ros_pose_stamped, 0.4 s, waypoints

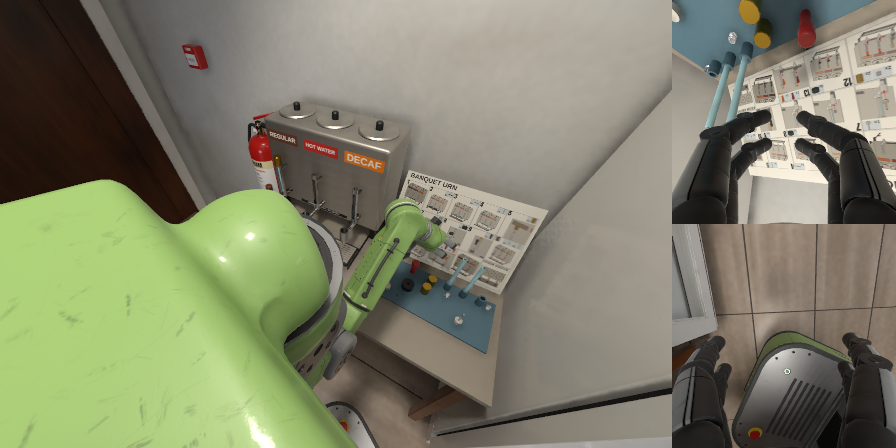R 225 -233 436, -3 -15 -99, -89 -45 10, 126, tips 18 -74 147, 18 74 147, -18 74 147, -18 -74 147. L 582 302 952, 71 -4 -70, 5 100 -1, 28, tips 18 22 147, 18 -22 146, -18 -22 146, -18 22 146. Base. Head 58 46. Camera 82 74 1501, 36 59 -72, 85 -53 0
right_pose: {position: {x: 0.2255, y: -0.2332, z: 0.4357}, orientation: {x: 0.851, y: -0.520, z: 0.026, w: 0.073}}
right_gripper: {position: 0.1261}
right_thumb: {thumb_x: 0.0184, thumb_y: -0.0739, thumb_z: 0.1466}
right_index: {index_x: 0.0184, index_y: 0.0738, index_z: 0.1467}
right_middle: {middle_x: -0.0184, middle_y: 0.0738, middle_z: 0.1467}
right_ring: {ring_x: -0.0184, ring_y: -0.0737, ring_z: 0.1467}
left_pose: {position: {x: 0.5820, y: 0.3024, z: 0.9518}, orientation: {x: 0.019, y: 0.923, z: -0.013, w: 0.385}}
left_gripper: {position: 0.0277}
left_thumb: {thumb_x: 0.0180, thumb_y: 0.0216, thumb_z: 0.1469}
left_index: {index_x: 0.0184, index_y: -0.0221, index_z: 0.1465}
left_middle: {middle_x: -0.0184, middle_y: -0.0218, middle_z: 0.1462}
left_ring: {ring_x: -0.0184, ring_y: 0.0217, ring_z: 0.1464}
base: {forward: 0.0000, left: 0.0000, turn_left: 0.000}
head: {pan: 1.017, tilt: 0.797}

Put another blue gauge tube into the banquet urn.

right_pose: {position: {x: 0.2228, y: -0.2353, z: 0.4360}, orientation: {x: 0.851, y: -0.520, z: 0.027, w: 0.069}}
right_thumb: {thumb_x: 0.0184, thumb_y: -0.0738, thumb_z: 0.1467}
right_index: {index_x: 0.0184, index_y: 0.0736, index_z: 0.1467}
right_middle: {middle_x: -0.0184, middle_y: 0.0736, middle_z: 0.1467}
right_ring: {ring_x: -0.0184, ring_y: -0.0736, ring_z: 0.1467}
left_pose: {position: {x: 0.5764, y: 0.2979, z: 0.9560}, orientation: {x: 0.020, y: 0.922, z: -0.010, w: 0.387}}
left_gripper: {position: 0.0279}
left_thumb: {thumb_x: 0.0180, thumb_y: 0.0218, thumb_z: 0.1469}
left_index: {index_x: 0.0184, index_y: -0.0216, index_z: 0.1467}
left_middle: {middle_x: -0.0184, middle_y: -0.0221, middle_z: 0.1463}
left_ring: {ring_x: -0.0184, ring_y: 0.0220, ring_z: 0.1465}
base: {forward: -0.0326, left: -0.0227, turn_left: 0.007}
